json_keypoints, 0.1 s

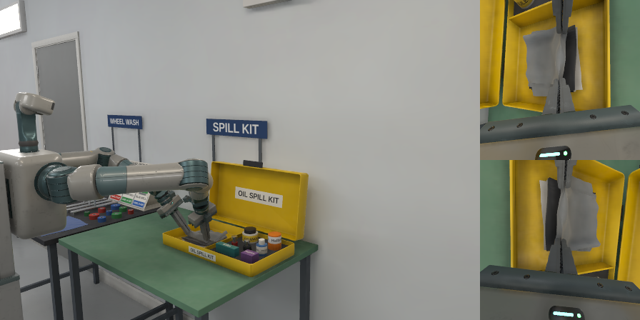R 686 -268 57, 37 24 -90, 93 -10 35, 2. L 687 -129 60, 37 -39 -84, -93 -16 -33, 3. Base. Camera -503 -1559 697, 73 66 -16, 67 -74 -1
{"right": {"points": [642.2, -297.3, 165.1, 675.9, -267.0, 53.5, 696.6, -269.1, 61.4]}, "left": {"points": [643.0, -82.8, 161.0, 676.9, -131.1, 56.0, 698.0, -127.5, 63.5]}, "base": [0.0, 0.0, 0.000]}

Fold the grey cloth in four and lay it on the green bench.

{"right": {"points": [663.7, -296.5, 201.8, 696.0, -266.6, 89.6, 715.3, -268.5, 96.6]}, "left": {"points": [664.1, -82.7, 197.1, 696.8, -131.2, 91.9, 715.6, -128.1, 98.2]}}
